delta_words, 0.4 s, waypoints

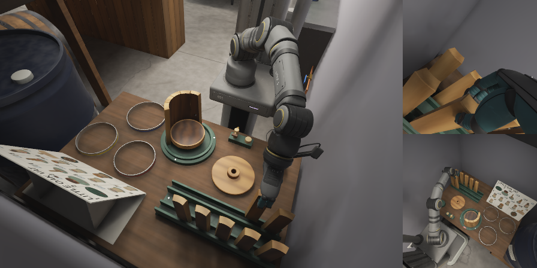R 173 534 223, 5 99 9, -42 10 -90, 13, tips 12 27 104, 20 52 105, 5 52 105. Base. Camera 1557, 1 78 63, 100 -2 0

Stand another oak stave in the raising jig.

R left 13 up 8 away 70 ccw 14 close 13t503524490i498486495m500488495 B500500500
